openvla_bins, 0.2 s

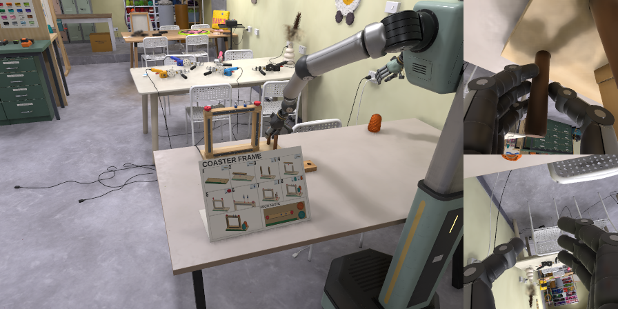R 882 -438 1844, -26 46 85, -95 1 -30, 39, tips 0 -29 145, 23 28 146, 0 28 147, -23 28 146. L 211 -110 1772, -34 59 73, -65 41 -64, 16, tips 0 16 145, 23 -11 145, 0 -17 147, -23 -10 146. Base. Camera 1594, 1 -87 -49

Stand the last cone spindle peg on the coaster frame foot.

128 128 128 128 128 128 80 128 128 128 128 128 128 128 128 128 128 128 128 128 133 130 127 128 128 1 128 128 128 128 128 128 128 128 128 128 128 128 128 128 128
